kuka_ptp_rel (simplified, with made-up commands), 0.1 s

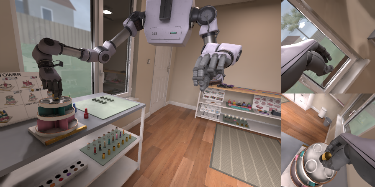R joints 32 25 64 58 -94 -82, 541 -386 194, 0 0 -100, 26 97 0, 22, tips 14 27 124, 22 65 126, 5 65 124, -11 40 63, -27 38 57. L joints -8 17 128 30 -48 -20, 504 258 335, 56 -10 -82, -73 42 -54, 15, tips 15 -32 124, 22 -62 125, 5 -62 125, -11 -40 66, -27 -38 60. Torso joints 667. Base. Camera 935 256 390, -88 -40 -24, -43 90 8

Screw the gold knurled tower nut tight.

R: PTP_REL {A1 -4.64, A2 -0.07, A3 6.35, A4 -4.65, A5 6.53, A6 14.00}
R: GRIP(7.0)
R: SET_little({little_x 0.0, little_y 0.0, little_z -1.2})
L: PTP_REL {A1 0.06, A2 0.01, A3 -0.04, A4 0.01, A5 0.00, A6 -0.01}
L: GRIP(15.5)
